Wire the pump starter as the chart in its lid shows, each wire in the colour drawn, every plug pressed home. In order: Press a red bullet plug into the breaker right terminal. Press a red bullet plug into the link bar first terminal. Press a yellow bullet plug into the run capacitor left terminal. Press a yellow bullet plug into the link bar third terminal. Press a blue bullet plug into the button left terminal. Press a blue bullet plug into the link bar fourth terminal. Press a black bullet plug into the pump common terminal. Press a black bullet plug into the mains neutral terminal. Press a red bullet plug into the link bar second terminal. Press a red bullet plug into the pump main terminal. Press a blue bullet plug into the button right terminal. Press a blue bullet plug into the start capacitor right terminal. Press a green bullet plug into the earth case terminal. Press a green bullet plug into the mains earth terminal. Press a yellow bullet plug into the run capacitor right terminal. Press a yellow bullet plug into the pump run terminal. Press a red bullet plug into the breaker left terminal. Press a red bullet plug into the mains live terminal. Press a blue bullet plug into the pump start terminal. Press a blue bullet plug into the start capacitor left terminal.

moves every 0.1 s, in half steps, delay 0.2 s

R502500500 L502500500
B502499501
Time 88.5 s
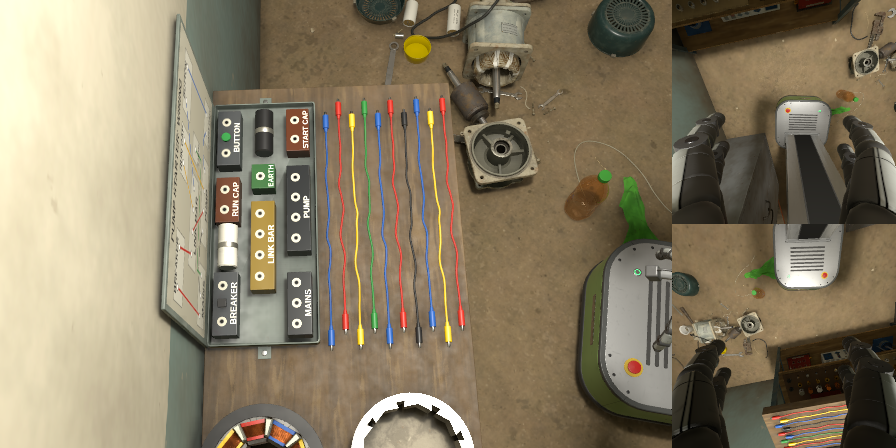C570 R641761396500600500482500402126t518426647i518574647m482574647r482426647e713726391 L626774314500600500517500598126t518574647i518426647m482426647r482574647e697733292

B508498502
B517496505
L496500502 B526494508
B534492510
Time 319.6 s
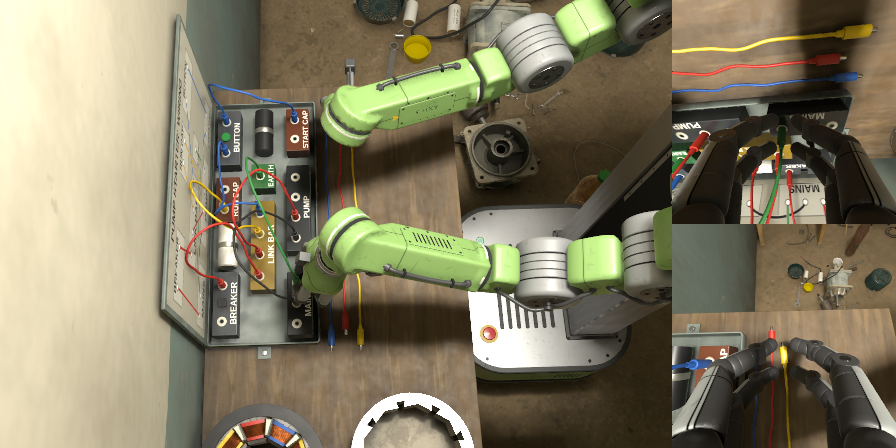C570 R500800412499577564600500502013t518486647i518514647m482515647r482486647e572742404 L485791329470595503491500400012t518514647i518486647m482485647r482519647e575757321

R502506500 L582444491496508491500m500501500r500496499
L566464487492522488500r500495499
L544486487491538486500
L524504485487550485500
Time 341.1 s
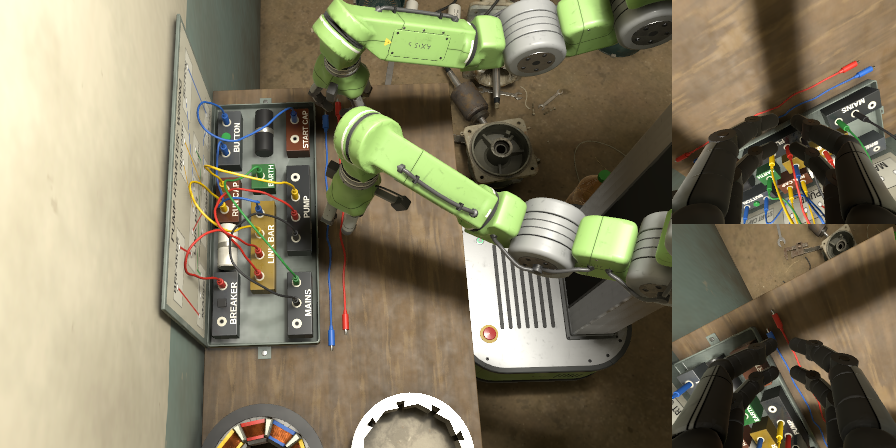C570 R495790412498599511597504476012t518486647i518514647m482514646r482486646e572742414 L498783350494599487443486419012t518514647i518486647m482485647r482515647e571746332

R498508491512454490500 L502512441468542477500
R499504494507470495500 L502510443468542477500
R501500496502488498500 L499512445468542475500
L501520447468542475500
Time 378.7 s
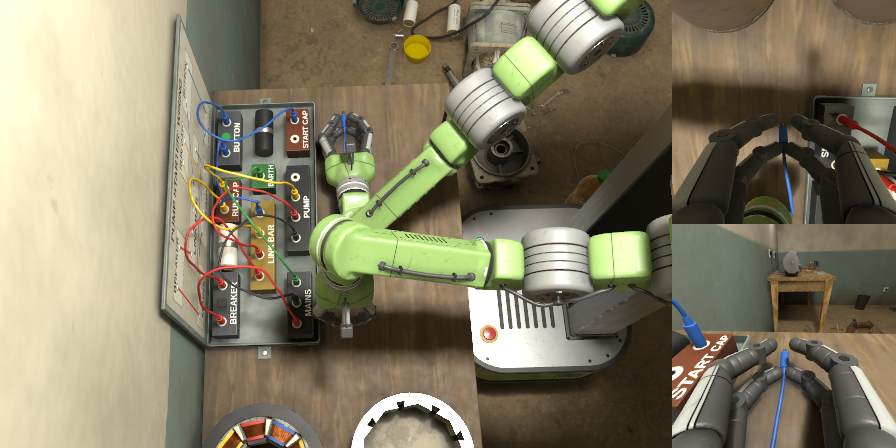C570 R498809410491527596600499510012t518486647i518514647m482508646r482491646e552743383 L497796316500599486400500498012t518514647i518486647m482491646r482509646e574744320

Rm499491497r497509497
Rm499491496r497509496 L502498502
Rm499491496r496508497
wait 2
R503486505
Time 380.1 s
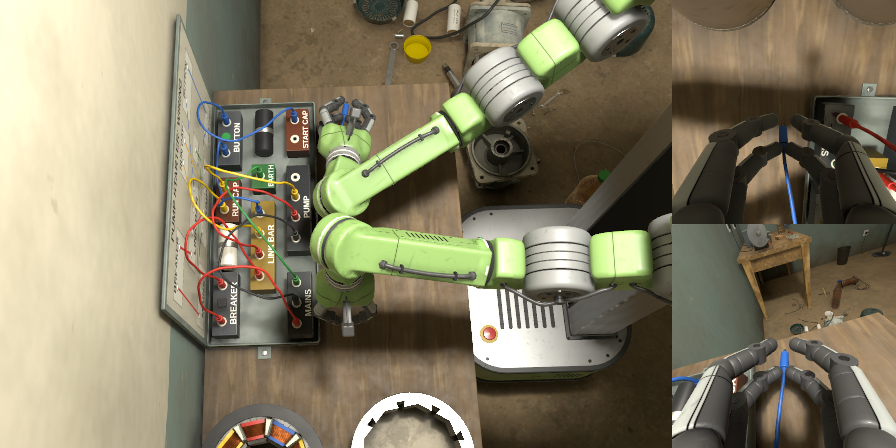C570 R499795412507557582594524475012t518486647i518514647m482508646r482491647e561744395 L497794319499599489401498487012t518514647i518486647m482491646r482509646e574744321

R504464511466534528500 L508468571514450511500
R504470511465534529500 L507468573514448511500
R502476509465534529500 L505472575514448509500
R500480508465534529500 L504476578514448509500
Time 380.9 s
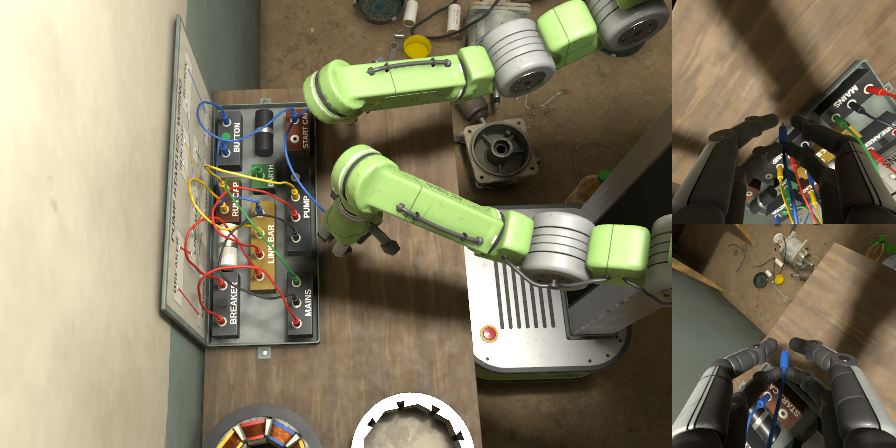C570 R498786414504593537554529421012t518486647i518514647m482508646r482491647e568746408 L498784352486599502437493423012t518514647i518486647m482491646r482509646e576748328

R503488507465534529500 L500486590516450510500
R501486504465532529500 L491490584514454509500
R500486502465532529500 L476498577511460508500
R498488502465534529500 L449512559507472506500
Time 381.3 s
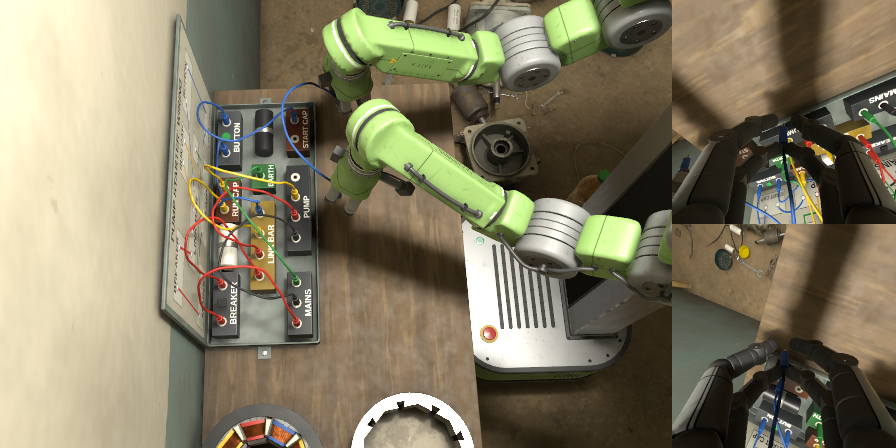C570 R498784415491598516531518407012t518486647i518514647m482508646r482491647e574753413 L497782369479598505464497407012t518514647i518486647m482491646r482509646e575750334

R498488502466532526500 L428526540505486505500
R500492500478520516500 L428536524
R502496498 L442540512
R503498496500500502500 L467532503502500500500
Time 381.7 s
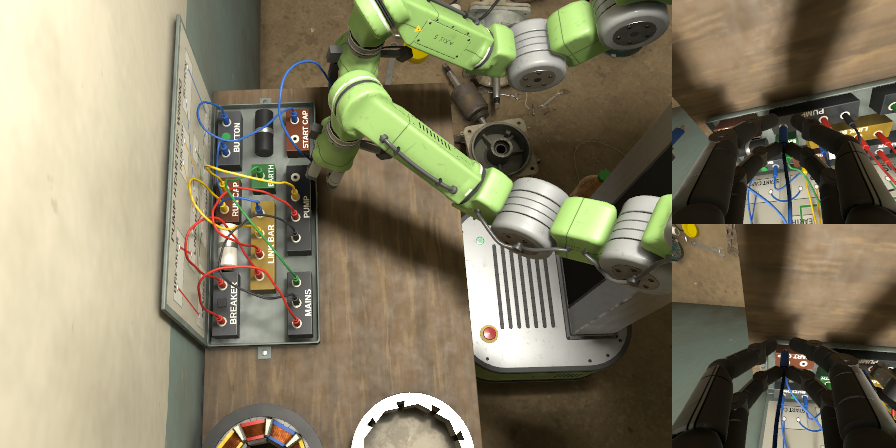C570 R497782415475597498509500400012t518486647i518514647m482508646r482491647e579760417 L483788380475597505477500403012t518514647i518486647m482491646r482509646e565748340

L486520497
L497508495
hold
hold
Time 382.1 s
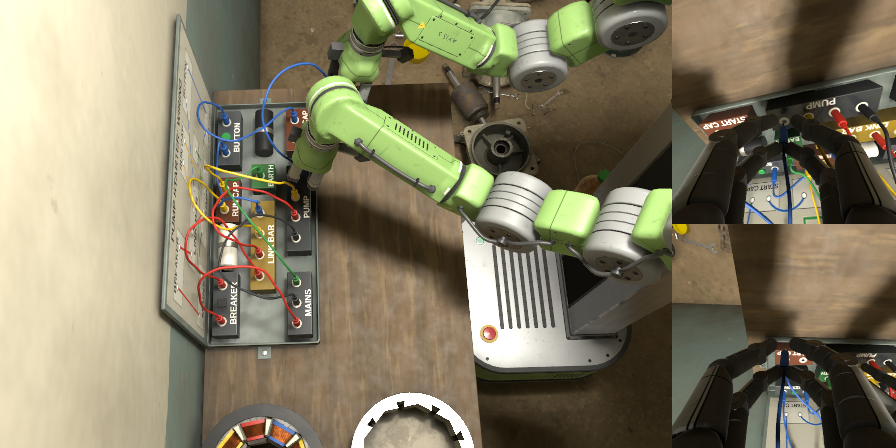C570 R497782414475597498509500400012t518486647i518514647m482508646r482491647e580760417 L479792380475597506477500403012t518514647i518486647m482491646r482509646e562747341

hold
hold
hold
hold
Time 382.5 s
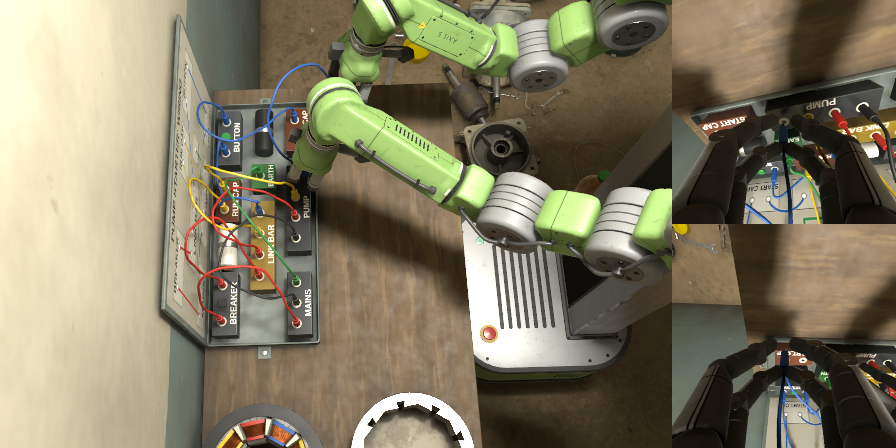C570 R497782414475597498509500400012t518486647i518514647m482508646r482491647e579760417 L479792380475597506477500403012t518514647i518486647m482491646r482509646e562747341

L503496496
hold
L502498498
hold
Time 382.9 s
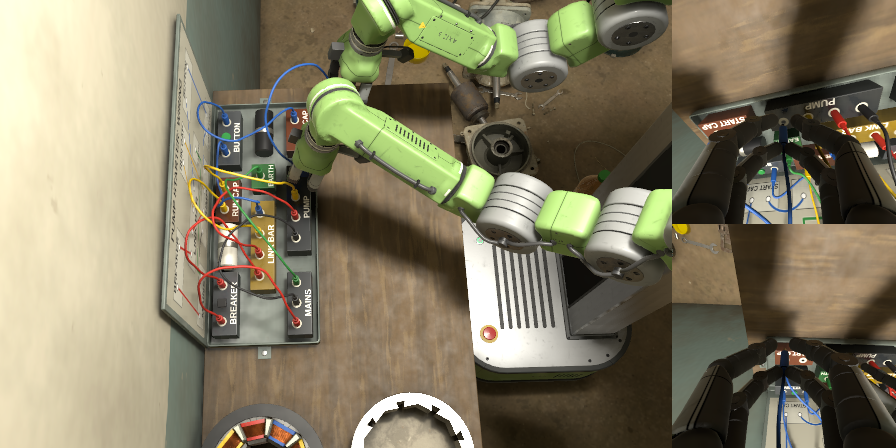C570 R497782414475597498509500400012t518486647i518514647m482508646r482491647e579760417 L480792380475597506477500403012t518514647i518486647m482491646r482509646e562747341

hold
L500506500499500506500
L498512500500500508500
L498510500501500506500
L500504498
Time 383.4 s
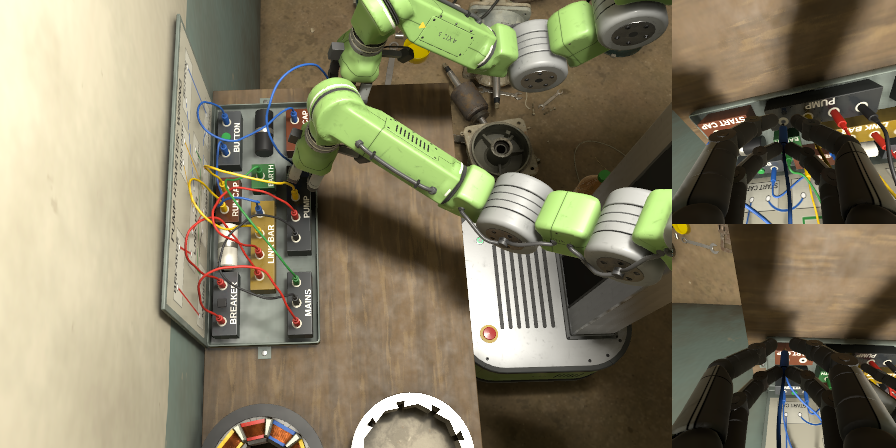C570 R497782414475597498509500400012t518486647i518514647m482508646r482491647e579760417 L479793380473596506477499403012t518514647i518486647m482491646r482509646e563748341

L502506498
L502508498
L502510498
L502510498
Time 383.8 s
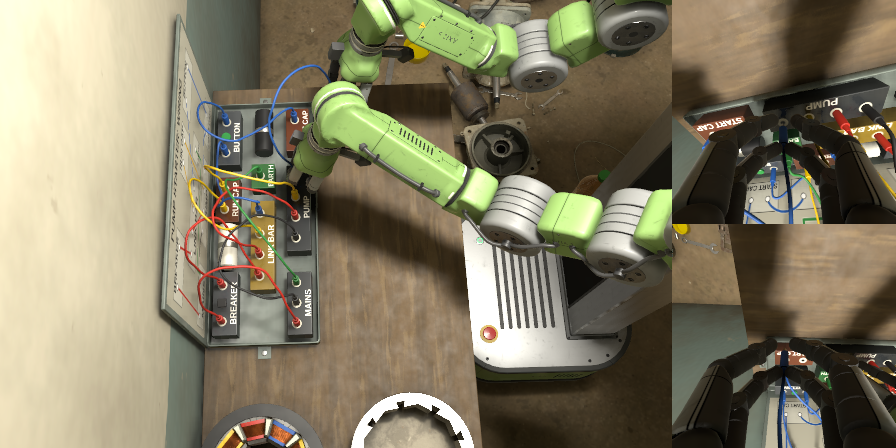C570 R497782414475597498509500400012t518486647i518514647m482508646r482491647e579760417 L479794380471596506477499403012t518514647i518486647m482491646r482509646e564749341

L507514497
L509516498
L509514498
L507512497
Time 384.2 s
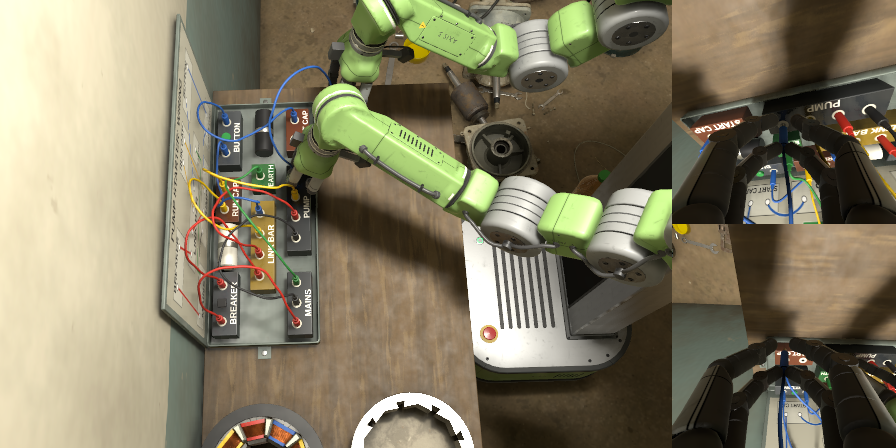C570 R497782414475597498509500400012t518486647i518514647m482508646r482491647e579760417 L479796380470595506477499403012t518514647i518486647m482491646r482509646e565750340

hold
hold
hold
L505518497
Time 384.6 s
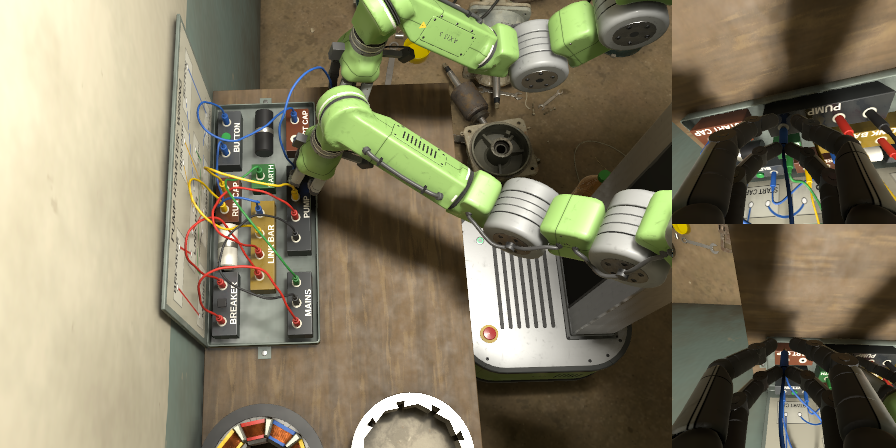C570 R497782414475597498509500400012t518486647i518514647m482508646r482491647e579760417 L479796380470595506477499403012t518514647i518486647m482491646r482508646e565750340

L505528497
L507534495
L509538496
L507532495
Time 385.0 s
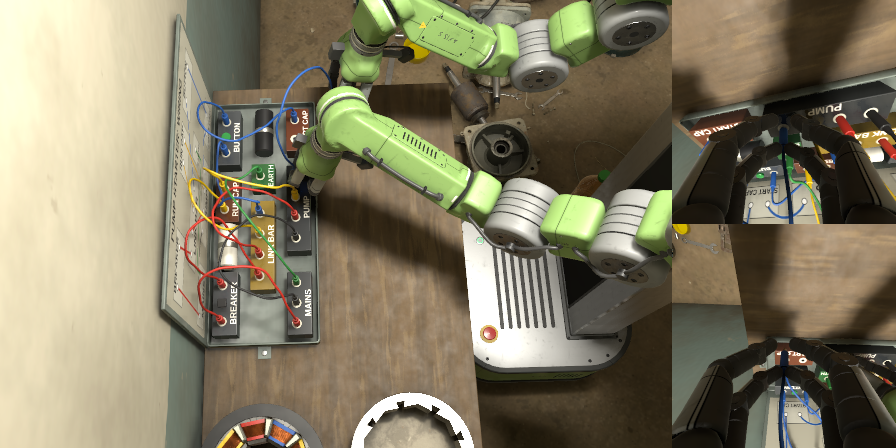C570 R497782414475597498509500400012t518486647i518514647m482508646r482491647e579760417 L479798380469595507477499403012t518514647i518486647m482491645r482508645e565751340

hold
hold
L507520495497500495500m500494502r500507502
L507508497499500496500m500493502r500508502
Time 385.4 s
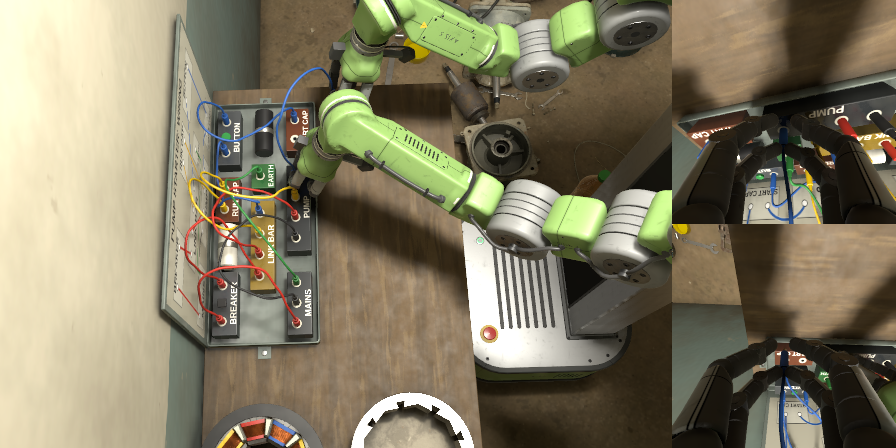C570 R497782414475597498509500400012t518486647i518514647m482508646r482491647e579760417 L479798380468595507477499403012t518514647i518486647m482491645r482508645e566751340

L507494497500500498500m500492502r500509502
L504470499r500506501
L519452496m500499500
L539442490500500498500m500502500
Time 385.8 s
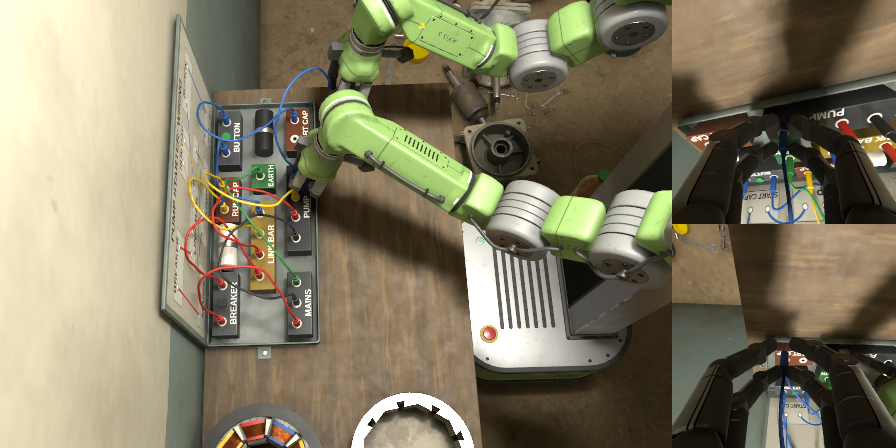C570 R497782414475597498509500400012t518486647i518514647m482508646r482491647e579760417 L480798380469595507477499403012t518514647i518486647m482484647r482514647e567751340

L563440481499500494500r500499500
R501498494 L578442469498498491500r500497500
R487500467500498500500 L571454445498496491500
R470504440500496500500 L551470423497494493500
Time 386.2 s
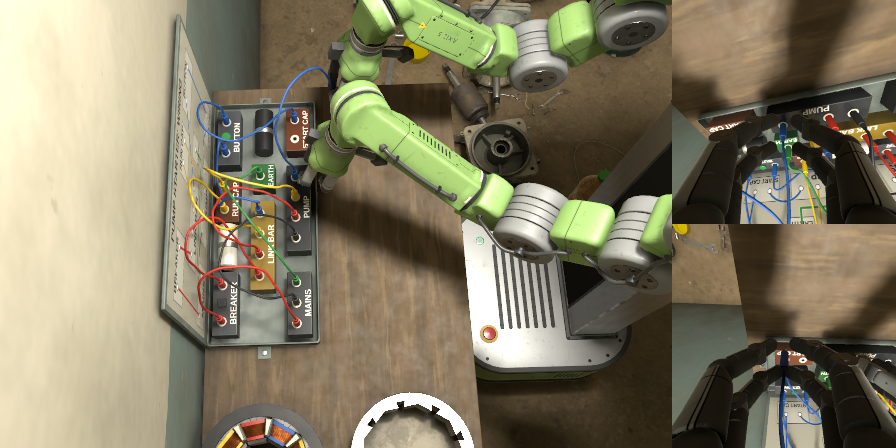C570 R497782414475597498509500400012t518486647i518514647m482508646r482491647e579760417 L491785376471596506477500403012t518514647i518486647m482485647r482517647e572752337

R443516443 L530488398499492496500
R424528464 L513498382501490496500
R430536481 L506502375498488498500
R448538493 L504502374498488500500
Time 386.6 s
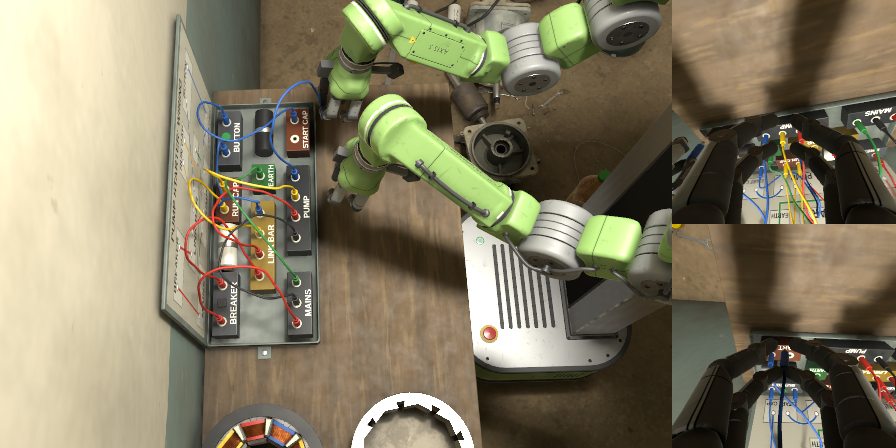C570 R488784405475597498511500401012t518486647i518514647m482508646r482491647e570759413 L498781360474596505481500402012t518514647i518486647m482485647r482515647e580753328

R474530499 L508502375498488500500
R492516500 L507500377498488500500
R500506500 L508500375498488500500
L506502383498488500500
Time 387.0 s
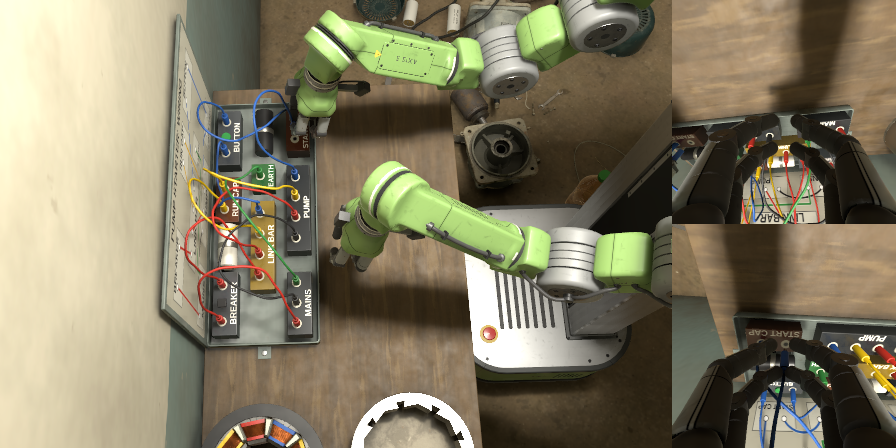C570 R479792403475597497511500401012t518486647i518514647m482508646r482491647e566758413 L499781331474596503490500400012t518514647i518486647m482486647r482515647e585755321

L504502423
hold
R502500502
L502498502
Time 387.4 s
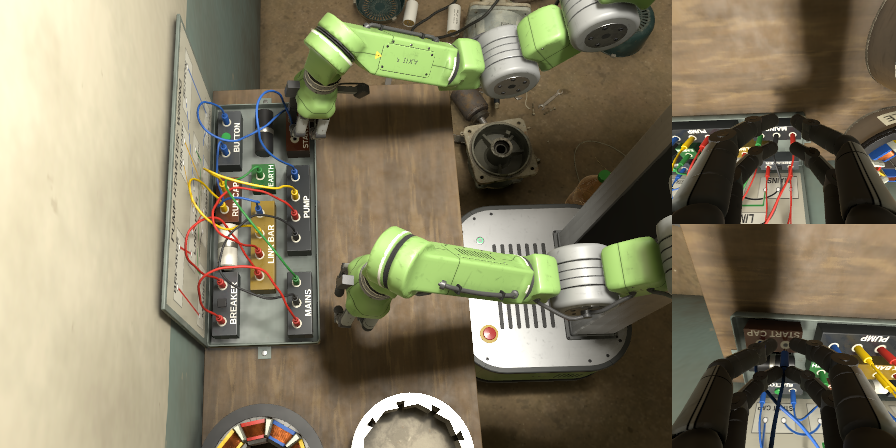C570 R478792403475597497511500401012t518486647i518514647m482508646r482491647e566758413 L500782314474597501496500400012t518514647i518486647m482486647r482515647e585755317

hold
hold
hold
R504498501 L502500500
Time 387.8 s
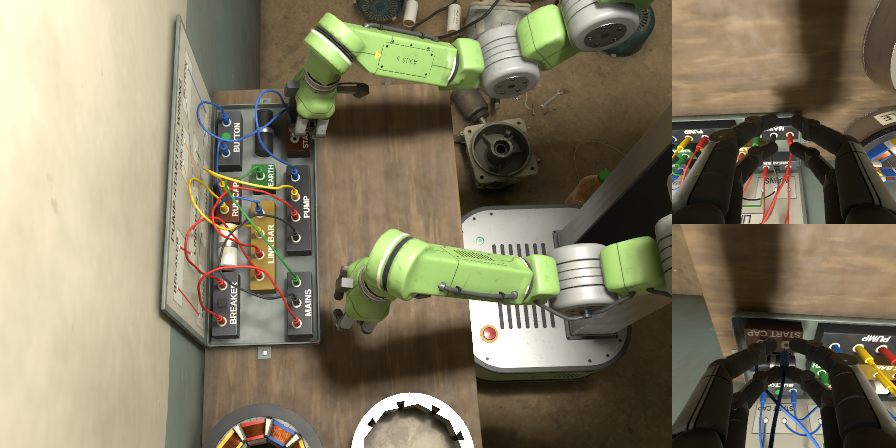C570 R478792403475597497511500401012t518486647i518514647m482508646r482491647e566758413 L500782315474597501496500400012t518514647i518486647m482486647r482515647e585755317

hold
hold
hold
R501504496504498501500 L502498500
R501508494506498501500
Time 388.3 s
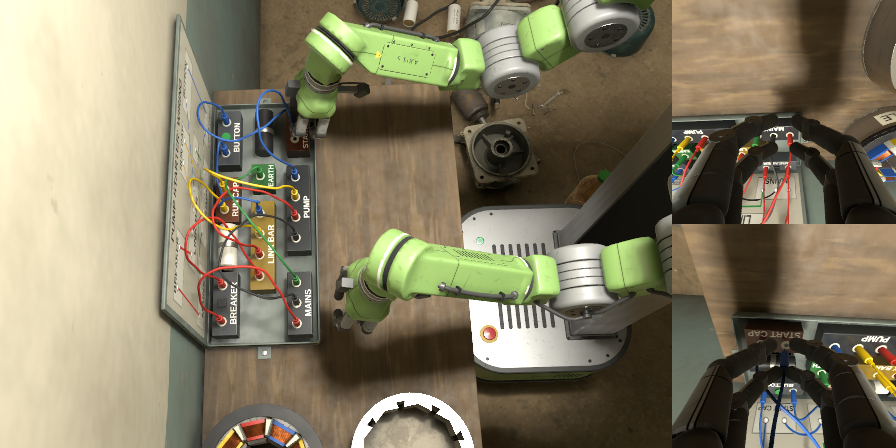C570 R479792403475597497511500401012t518486647i518514647m482508646r482491647e566758413 L500782315474597501496500400012t518514647i518486647m482486647r482515647e585755317

R501508494
R502506498
R502506500
R502506502
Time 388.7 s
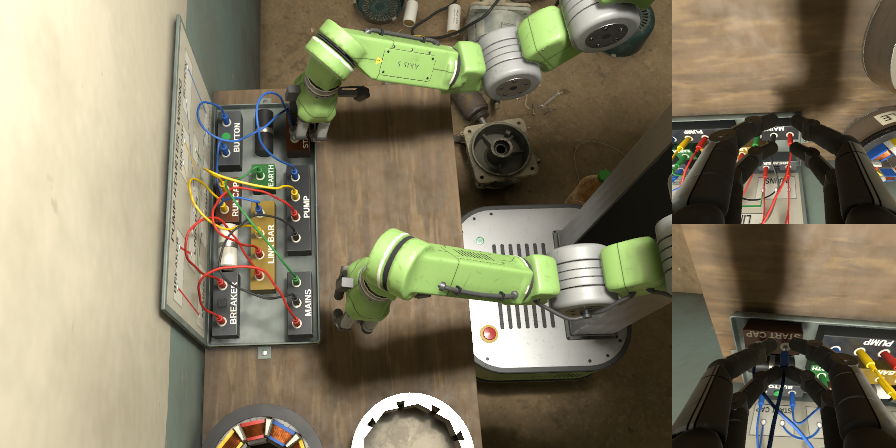C570 R478794402474597500512503401012t518486647i518514647m482508646r482491647e567759412 L500782315474597501496500400012t518514647i518486647m482486647r482515647e585755317

R502508500
R502510500
R506514499
R508516500
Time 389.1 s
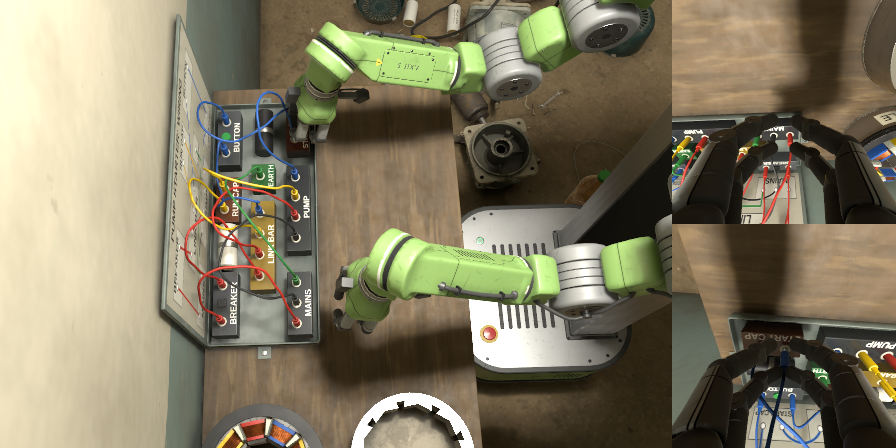C570 R478795402474597500512503401012t518486647i518514647m482508646r482491647e567759412 L500782315474597501496500400012t518514647i518486647m482486647r482515647e585755317

hold
hold
hold
hold
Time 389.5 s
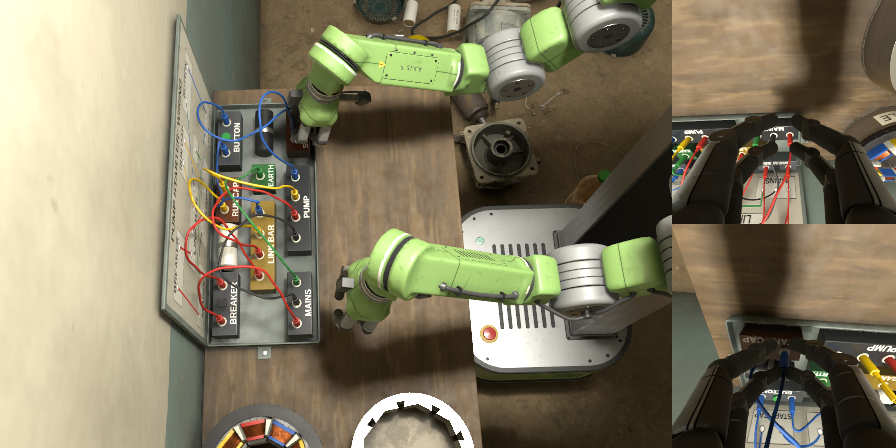C570 R479796402473596500512503401012t518486647i518514647m482508646r482490647e568759412 L500782315474597501496500400012t518514647i518486647m482486647r482515647e585755317

R504518501
R504526501
R508532502
R508532502
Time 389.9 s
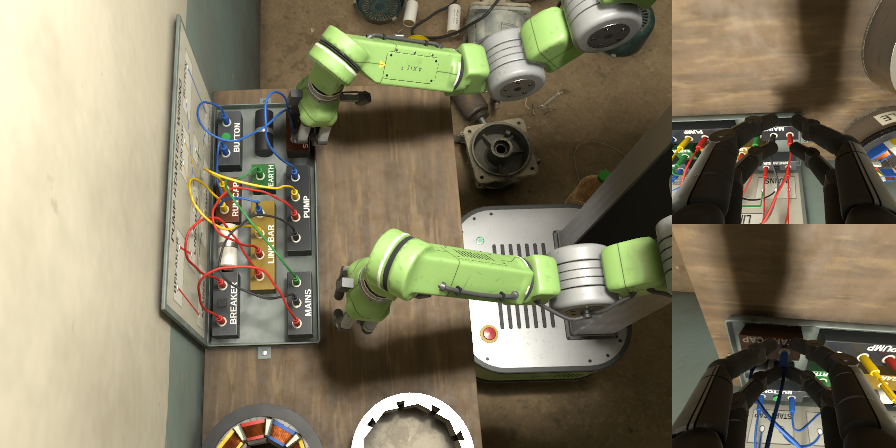C570 R479797402473596499512503401012t518486647i518514647m482508645r482490646e569760412 L500782315474597501496500400012t518514647i518486647m482486647r482515647e585755317

hold
hold
R507530504
hold
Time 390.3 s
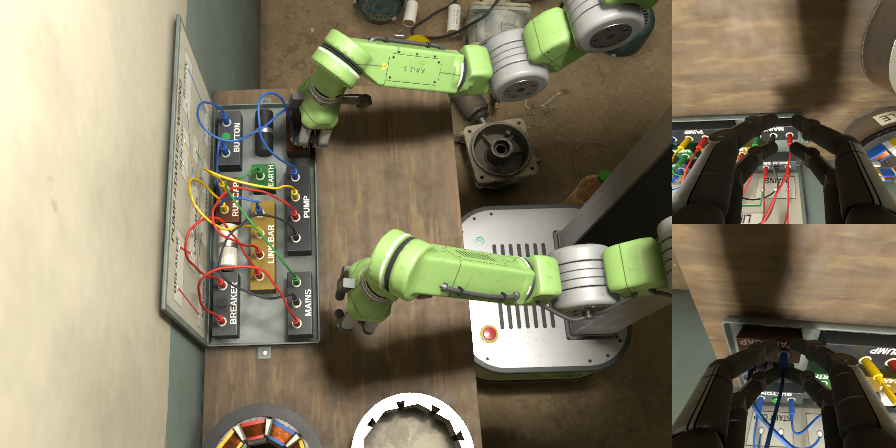C570 R479798402471596499512503401012t518486647i518514647m482507644r482490646e569760412 L500782315474597501496500400012t518514647i518486647m482486647r482515647e585755317

hold
R508520502501500494500m500508503r500495501 L512500502t500502500i500498500m500498500r500502500
R506510501501500496500m500509503 L524500503t500508500i500492500m500492500r500507500
R504500501498500498500m500510503r500494501 L530498502t500513500i500487500m500487500r500513500
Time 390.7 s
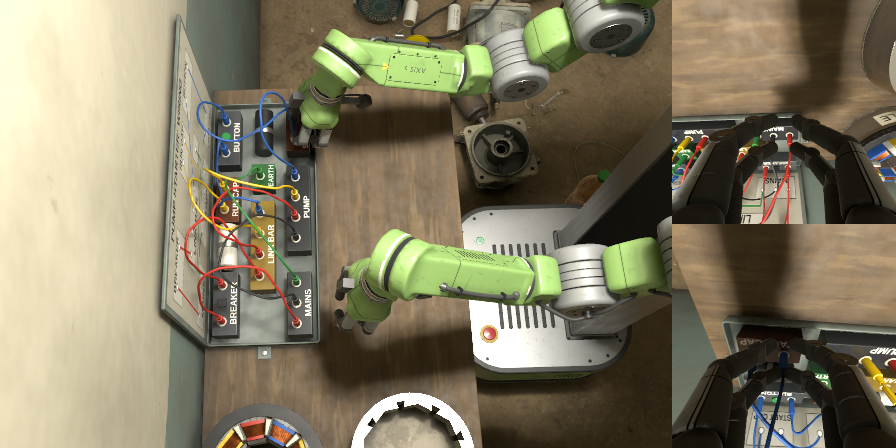C570 R479798402471596500512503401012t518486647i518514647m482508644r482489646e570760412 L501782315474597501496500400013t518515647i518486647m482485647r482515647e586755317

R500476500498500502500m500505501 L532498503t500516500i500483500m500484500r500516500
R508462500m500500499 L535498501t500517500i500482500m500482500r500518500
R520454502m500498500 L535498501t500517500i500482500m500482500r500518500
R540450506m500498500r500500501 L533498501t500515500i500484500m500484500r500516500
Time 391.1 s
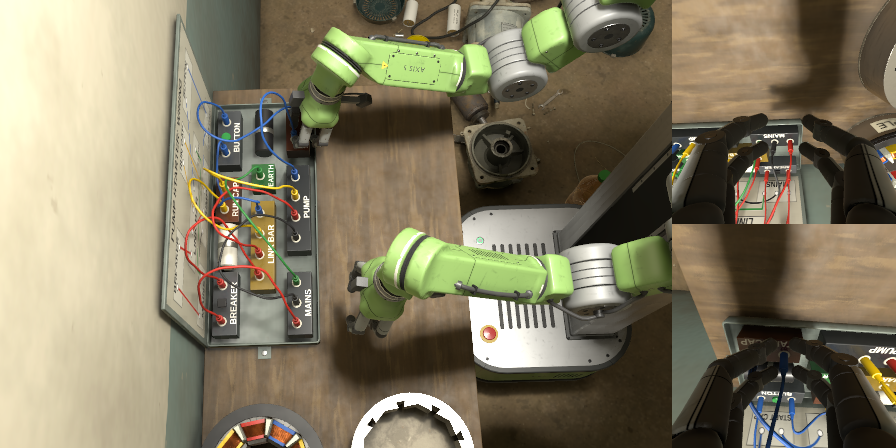C570 R480794402471596499512502401012t518486647i518514647m482516647r482484647e570760413 L508782315474597501496500400054t518536647i518466647m482466647r482534647e592756318

R557448510498500498500r500502500 L531500500r500511499
R574446516497500495500 L531500500m500494499
R578448516495500495500 L528500502
R555466512 L520498502
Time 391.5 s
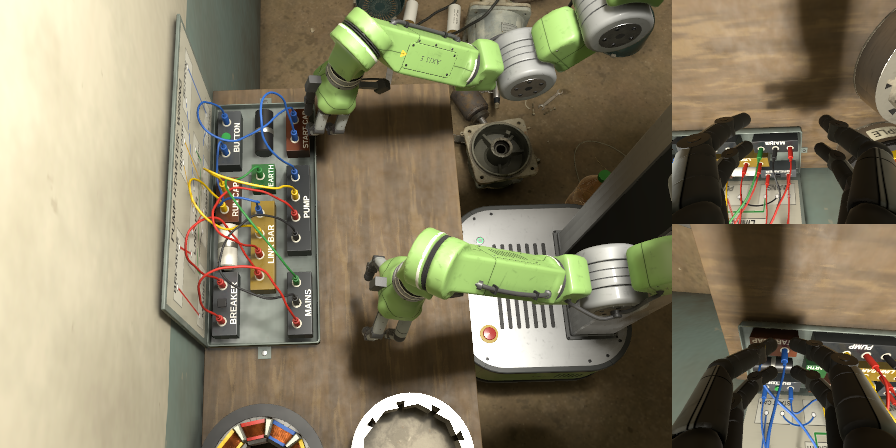C570 R490785404472596498512501401012t518486647i518514647m482515647r482485647e575761414 L513782315474597501496500400078t518547647i518453647m482453647r482547647e598756318

Li500499500
hold
hold
hold
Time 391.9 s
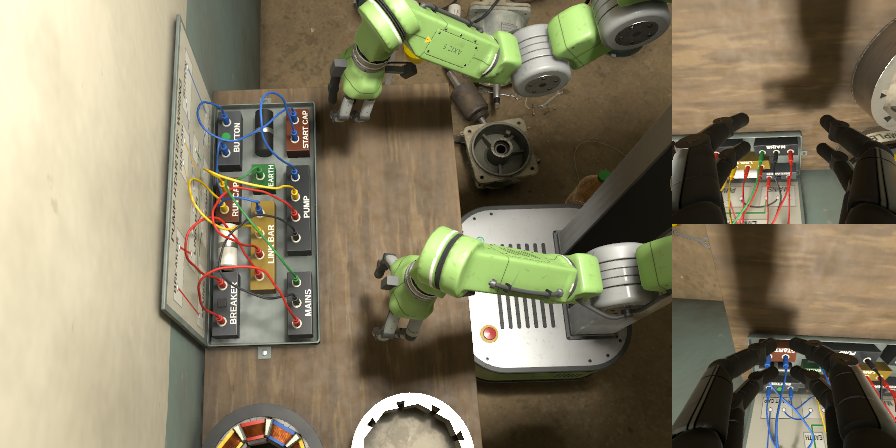C570 R497780405473596496512499401012t518486647i518514647m482515647r482485647e579760414 L516781315474597501496500400079t518548647i518452647m482452646r482548646e600756318

hold
R517496495500500498500t500495500i500505500m500505500r500495500 L508496510500498500500
R529496490501502496500t500489500i500511500m500510500r500490500 L510496520500498498500
R532496486501504496500t500485500i500516500m500515500r500485500 L511494527501498496500
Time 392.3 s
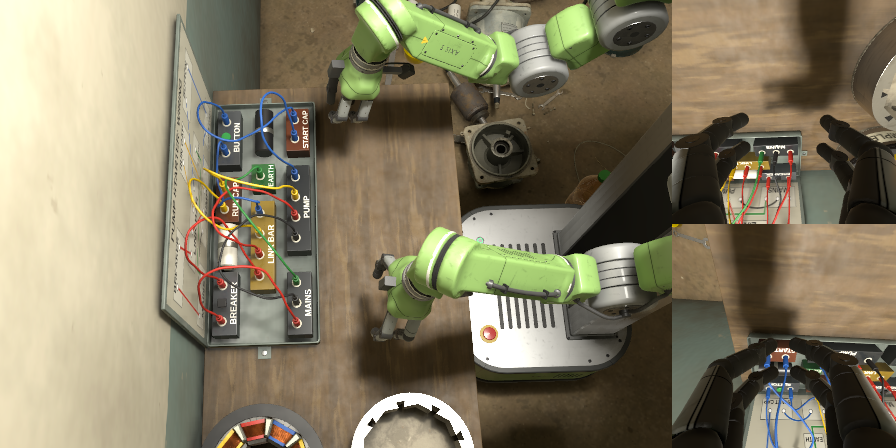C570 R499780404475597496512499401018t518483647i518516647m482517647r482483647e579760414 L516781316474597500497500400079t518548647i518452647m482452646r482548646e600756318

R530496486501504496500t500484500i500518500m500517500r500483500 L511494525
R529496488t500483500i500518500m500518500r500482500 L511494525500498498500
R529496488501502496500t500483500i500518500m500519500r500481500 L509496524500498498500
R531496488501504496500t500487500i500514500 L509494526501498496500
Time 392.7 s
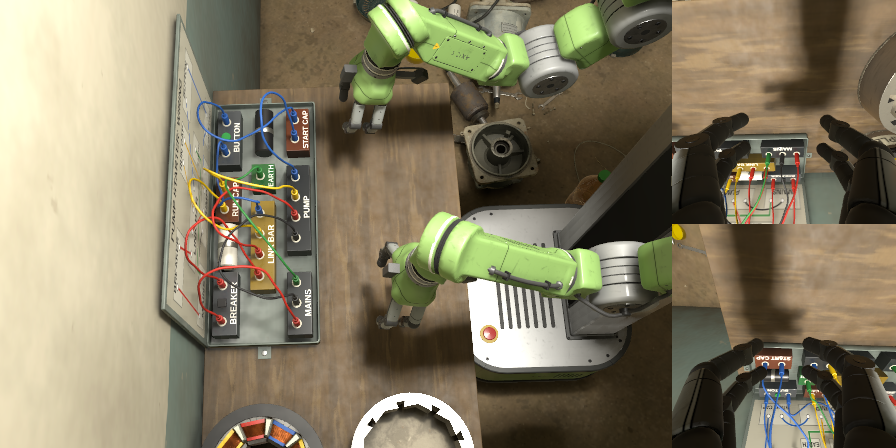C570 R505780402477597498510500400060t518462647i518537647m482537647r482463647e583760414 L518780322476597500498500400079t518548647i518452647m482452646r482548646e601756319

R532496486501504496500i500508499 L511494527501498496500
R530496486498504498500 L511494527501498496500
R529496488498504498500 L511494525
R529496488501502496500 L511494525500498498500
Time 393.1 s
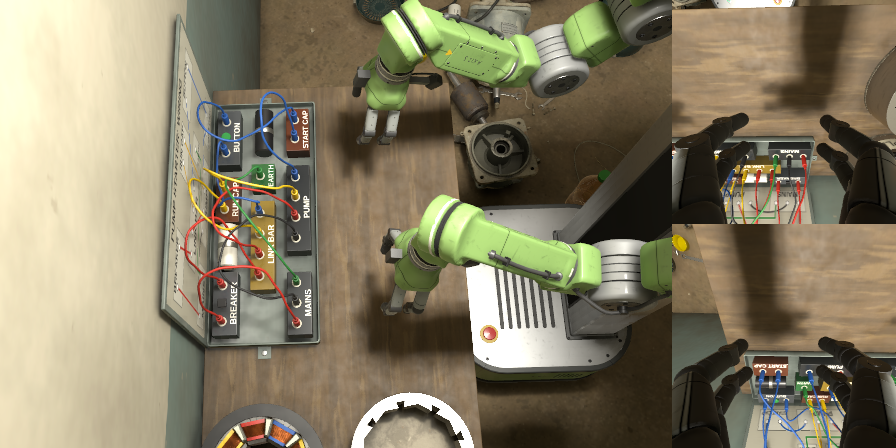C570 R511779399479598498506500400080t518452647i518547646m482547647r482453647e587759414 L520779327479598500499500400079t518548647i518452647m482452646r482548646e600755319

R532496486501502496500 L511496525501496496500
R532496486501502496500 L509496524
R530496486501504496500 L509494526500498498500
R529496488501504496500e510494500 L511494527500498498500e500486502
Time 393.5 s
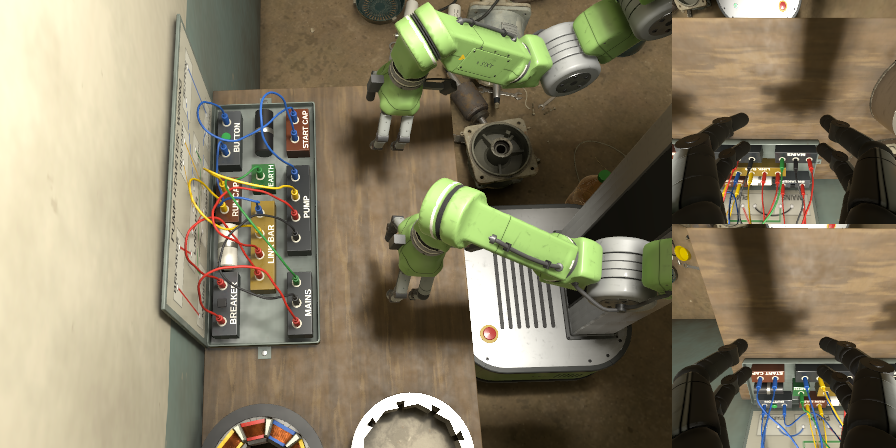C570 R517778396481598499505500400080t518452647i518548646m482547647r482453647e591758414 L521778332481598500501500400079t518548647i518452647m482452646r482548646e600753319

R529496490 L510494522501498496500
R520496494498502498500 L507496514
hold
hold
